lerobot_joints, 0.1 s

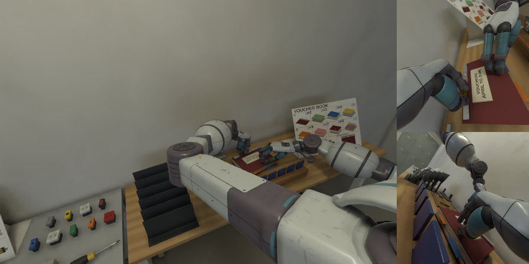R joints 44 31 -40 85 101 -40 -65, 733 -26 66, 24 53 -81, 34 74 58, 4, tips 22 47 153, 33 71 155, 9 72 154. L joints 89 30 -95 69 97 -39 -25, 834 64 71, 0 0 -100, -54 84 0, 12, tips 21 -38 153, 35 -70 155, 9 -71 154. Torso joints 533. Base. Camera 10 429 822, 83 -11 -55, -20 -97 -10
{"right_j1.pos": 44.4, "right_j2.pos": 31.1, "right_j3.pos": -40.0, "right_j4.pos": 85.0, "right_j5.pos": 101.4, "right_j6.pos": -39.5, "right_j7.pos": -65.0, "right_grip.pos": 4, "right_thumb_x.pos": 21.8, "right_thumb_y.pos": 46.6, "right_thumb_z.pos": 153.0, "right_index_x.pos": 33.4, "right_index_y.pos": 71.4, "right_index_z.pos": 154.7, "right_middle_x.pos": 9.2, "right_middle_y.pos": 71.5, "right_middle_z.pos": 154.5, "left_j1.pos": 89.0, "left_j2.pos": 30.0, "left_j3.pos": -95.1, "left_j4.pos": 69.0, "left_j5.pos": 97.2, "left_j6.pos": -38.6, "left_j7.pos": -25.4, "left_grip.pos": 10, "left_thumb_x.pos": 21.2, "left_thumb_y.pos": -37.6, "left_thumb_z.pos": 152.6, "left_index_x.pos": 35.1, "left_index_y.pos": -69.9, "left_index_z.pos": 155.3, "left_middle_x.pos": 9.3, "left_middle_y.pos": -71.0, "left_middle_z.pos": 154.1, "t1.pos": 533.2, "forward.pos": 0.0, "left.pos": 0.0, "turn_left.pos": 0.0}

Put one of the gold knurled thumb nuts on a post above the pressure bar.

{"right_j1.pos": 44.3, "right_j2.pos": 30.8, "right_j3.pos": -40.0, "right_j4.pos": 84.6, "right_j5.pos": 101.3, "right_j6.pos": -39.4, "right_j7.pos": -65.6, "right_grip.pos": 18, "right_thumb_x.pos": 19.8, "right_thumb_y.pos": 29.6, "right_thumb_z.pos": 156.0, "right_index_x.pos": 34.0, "right_index_y.pos": 70.9, "right_index_z.pos": 155.2, "right_middle_x.pos": 9.2, "right_middle_y.pos": 71.5, "right_middle_z.pos": 154.5, "left_j1.pos": 89.4, "left_j2.pos": 30.4, "left_j3.pos": -95.2, "left_j4.pos": 69.7, "left_j5.pos": 97.0, "left_j6.pos": -39.1, "left_j7.pos": -24.8, "left_grip.pos": 0, "left_thumb_x.pos": 25.6, "left_thumb_y.pos": -64.1, "left_thumb_z.pos": 143.5, "left_index_x.pos": 30.4, "left_index_y.pos": -52.7, "left_index_z.pos": 148.6, "left_middle_x.pos": 8.0, "left_middle_y.pos": -56.4, "left_middle_z.pos": 146.9, "t1.pos": 532.6, "forward.pos": 0.1, "left.pos": 0.2, "turn_left.pos": 0.0}
